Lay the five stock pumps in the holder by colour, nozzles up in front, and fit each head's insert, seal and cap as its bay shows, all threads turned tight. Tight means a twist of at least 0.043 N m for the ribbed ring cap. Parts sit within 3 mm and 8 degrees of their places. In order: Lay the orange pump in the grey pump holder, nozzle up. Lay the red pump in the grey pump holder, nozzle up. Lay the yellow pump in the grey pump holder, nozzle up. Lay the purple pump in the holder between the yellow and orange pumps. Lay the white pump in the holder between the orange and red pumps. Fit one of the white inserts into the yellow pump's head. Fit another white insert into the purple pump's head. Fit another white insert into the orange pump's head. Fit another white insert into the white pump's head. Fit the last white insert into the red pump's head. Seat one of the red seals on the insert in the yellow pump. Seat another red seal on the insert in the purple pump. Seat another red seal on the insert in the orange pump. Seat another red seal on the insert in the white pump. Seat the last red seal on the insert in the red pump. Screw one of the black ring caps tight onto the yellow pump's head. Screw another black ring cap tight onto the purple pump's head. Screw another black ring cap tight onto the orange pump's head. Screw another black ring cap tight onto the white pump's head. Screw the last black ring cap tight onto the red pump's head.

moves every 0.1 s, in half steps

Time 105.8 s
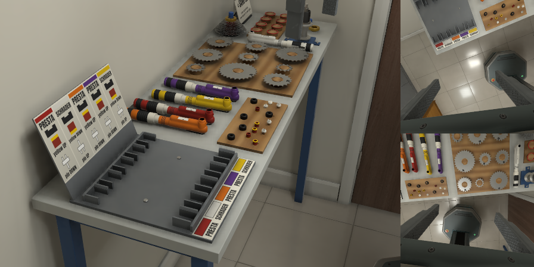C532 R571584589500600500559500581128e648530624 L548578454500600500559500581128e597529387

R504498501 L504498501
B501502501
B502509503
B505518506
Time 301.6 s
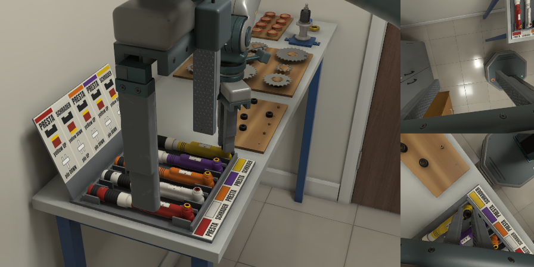C532 R517664492500600500524500403019e551552556 L495578354500600500539500592128e558529300

R502498502500654500500
R502498502500654500500
R502498502500654500500e496472477
R502498500500654500500
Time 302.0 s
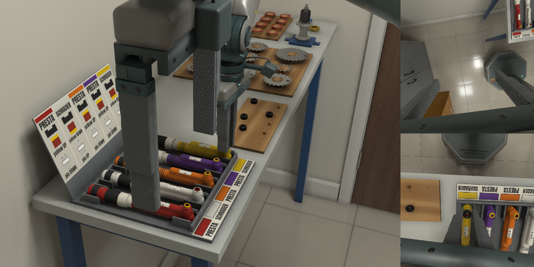C532 R517664492500600500444500417019e551548553 L495578354500600500539500592128e558529300

R504498501500654500500
R502498500500646500500
R504498503500608500500
R504498503500564500510
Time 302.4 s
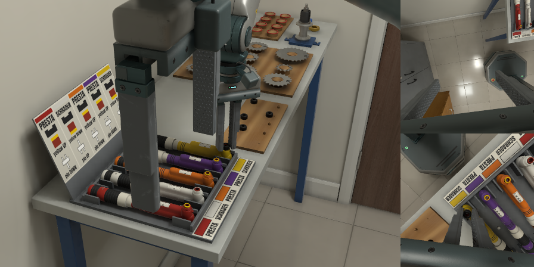C532 R517664492500600500403500475021e551544550 L495578354500600500539500592128e558529300

R504498503500528500506
hold
hold
hold
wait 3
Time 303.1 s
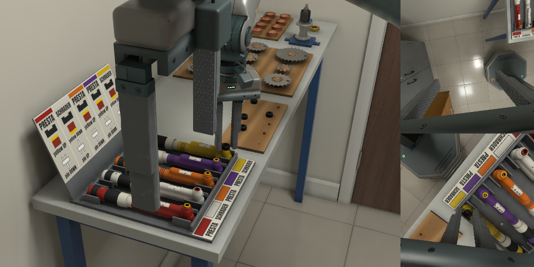C532 R517664493500600500402500482025e551543549 L495578354500600500539500592128e558529300

R502498500500454500500
R502498500500408500500e500518512
R502500500500372500500
R502500500500358500500
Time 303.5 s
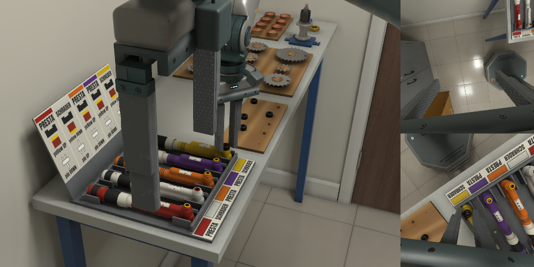C532 R517664492500600500414500448025e551545551 L495578354500600500539500592128e558529300

R502500500500354502500e500530520
R504498501500352502500
R504498501500350502500
R504498501500350500500e499526516
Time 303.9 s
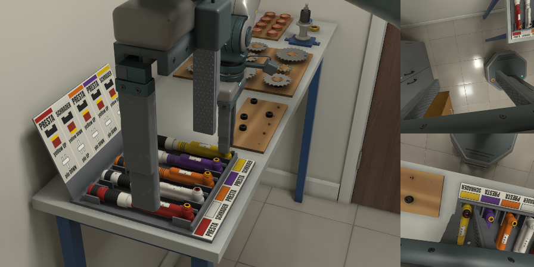C532 R517664492500600500468500405025e551549554 L495578354500600500539500592128e558529300

R502498500500350500500
R502498502500350500500
R502500500500350500500e500524512
R502500502500350502500
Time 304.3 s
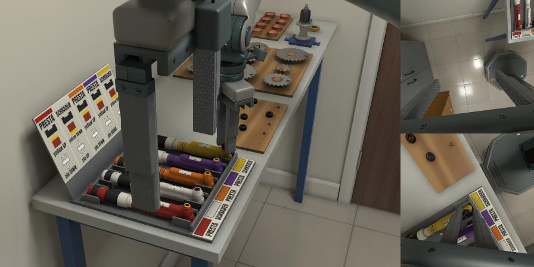C532 R517664492500600500556500417025e551553557 L495578354500600500539500592128e558529300

R502498500500350502500
R504498501500350500500e500518510
R504498501500350500500
R502498502500350500500
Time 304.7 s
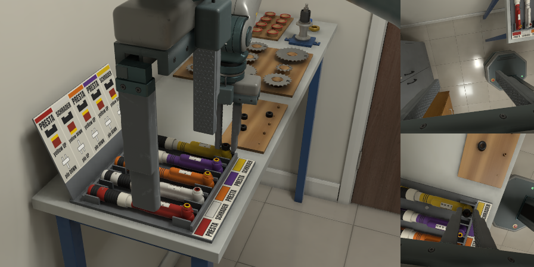C532 R517664492500600500599500484025e552556559 L495578354500600500539500592128e558529300

R502498502500350500500e500518508
R502498502500358500500
R504500501500396500500
R504498501500440500500
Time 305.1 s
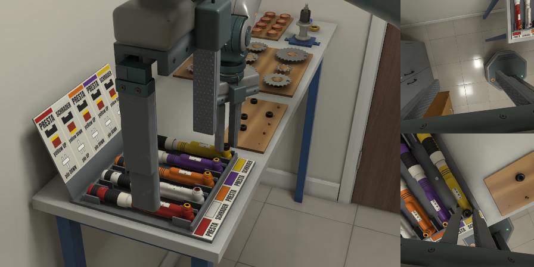C532 R517664492500600500583500556025e552559560 L495578354500600500539500592128e558529300

hold
R502498500
hold
R502500500500500502495
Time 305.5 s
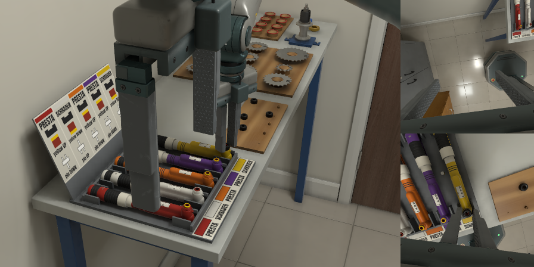C532 R517664492500600500576500565025e552559560 L495578354500600500539500592128e558529300

hold
R504498501500500500495
R502498502500500500500
R502498500500508500495
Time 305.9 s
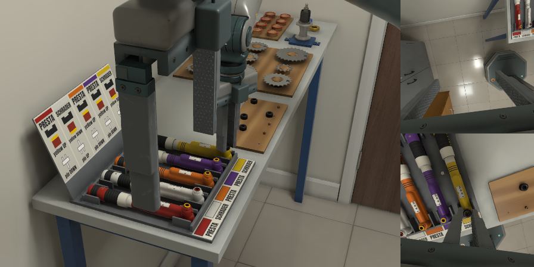C532 R517664492500600500576500565019e552559560 L495578354500600500539500592128e558529300

R502498500500546500500e497492493
R502498500500592500500
R504498501500628500500
R504498501500644500500e498486491
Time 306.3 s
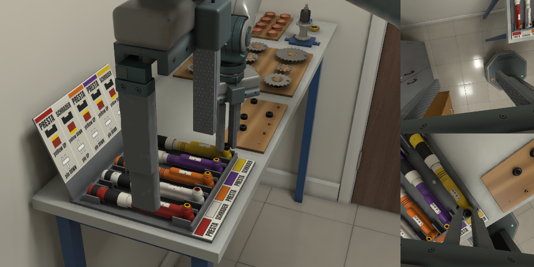C532 R517664492500600500595500532019e552558560 L495578354500600500539500592128e558529300

R504498501500650500500
R502498500500652500500e496480487
R502498500500654500500
R502498502500654500500e497478485
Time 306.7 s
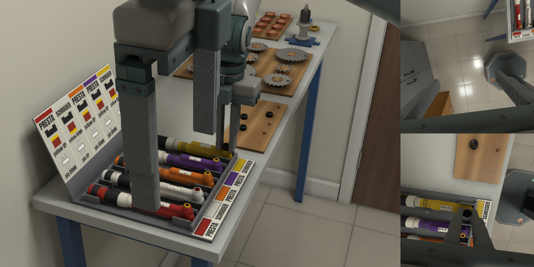C532 R517664492500600500588500453019e552555558 L495578354500600500539500592128e558529300

R502498502500654500500
R504498503500654500500
R504498501500654500500e497478483
R502498500500654500500
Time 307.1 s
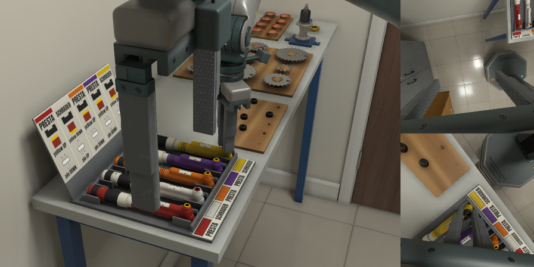C532 R517664492500600500524500403019e551552556 L495578354500600500539500592128e558529300

R502498500500654500500
R502498500500654500500e496474477
R504498501500654500500
R504498501500654500500
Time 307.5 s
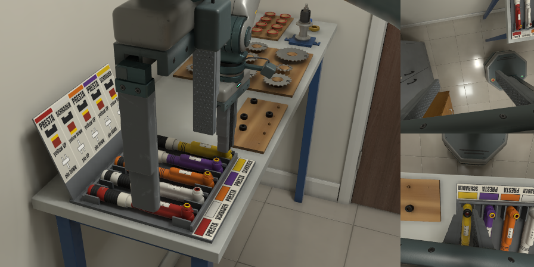C532 R517664492500600500444500417019e551548553 L495578354500600500539500592128e558529300

R504498501500656500500
R504498501500648500500e495470471
R502498500500608500500
R502498500500562500500
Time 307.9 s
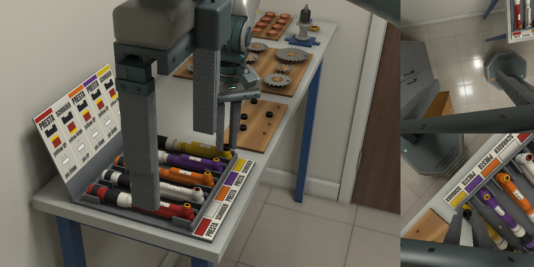C532 R517664492500600500402500481019e551543549 L495578354500600500539500592128e558529300

hold
hold
hold
hold
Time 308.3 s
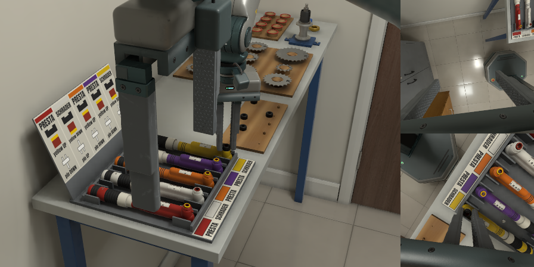C532 R517664492500600500400500492019e551542548 L495578354500600500539500592128e558529300

R502498500500530500500
R502498500500554500500
R502498500500554500500
hold
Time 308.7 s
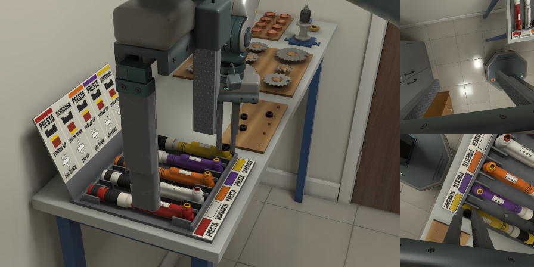C532 R517664492500600500401500512019e551541547 L495578354500600500539500592128e558529300

hold
hold
hold
hold
R502498500500500502510
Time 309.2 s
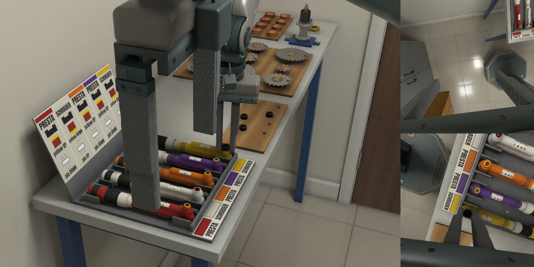C532 R517664492500600500402500518019e551541547 L495578354500600500539500592128e558529300

R502498500500500502506
hold
R504498503500500500500
R504498503500494500500
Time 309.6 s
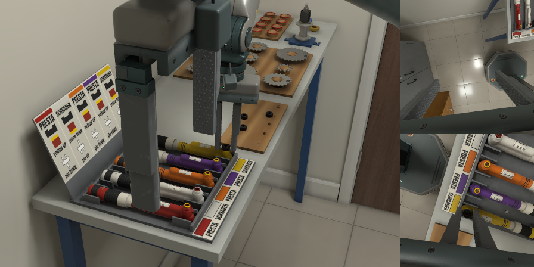C532 R517664492500600500402500518025e551541547 L495578354500600500539500592128e558529300

R502498502500458500500
R502498500500418500500
R502498500500386500500
R504500501500372500500e500528522
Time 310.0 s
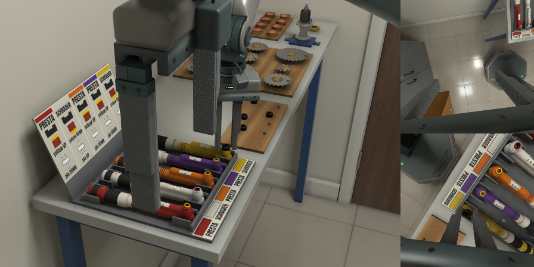C532 R517664492500600500401500485025e551543549 L495578354500600500539500592128e558529300

R504500501500366500500
R504500501500364500500
R502498500500362502500
R502498502500362502500e501526516
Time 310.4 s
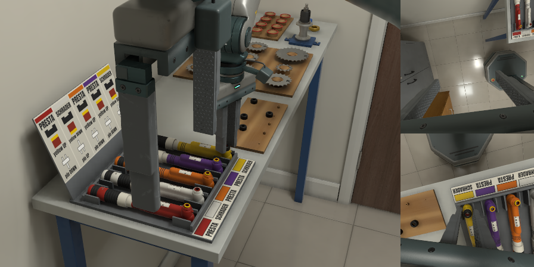C532 R517664492500600500437500423025e551548553 L495578354500600500539500592128e558529300

R502498500500362502500
R504500501500362500500
R502498500500364500500
R502498500500364500500e500522512
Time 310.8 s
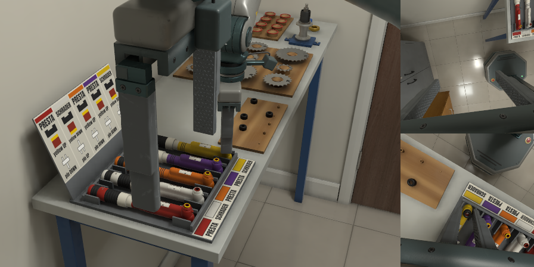C532 R517664492500600500506500400025e551551556 L495578354500600500539500592128e558529300

R502498500500364500500
R504498501500370500500
R504498503500404500500
R502498502500444500500
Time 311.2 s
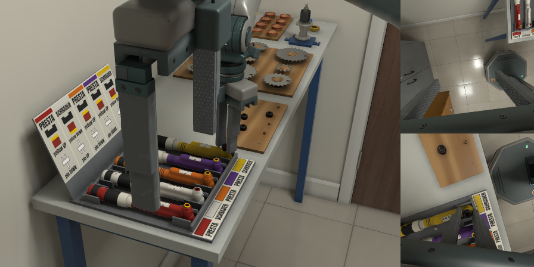C532 R517664492500600500569500427025e552554558 L495578354500600500539500592128e558529300

hold
R502500500
hold
R504500501500500500495
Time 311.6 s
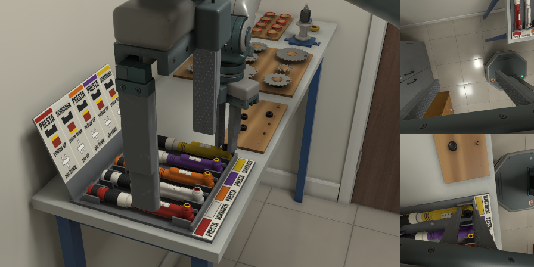C532 R517664492500600500576500435025e551555558 L495578354500600500539500592128e558529300

R504498501
R504498501500500502495
hold
R502498500500506502495
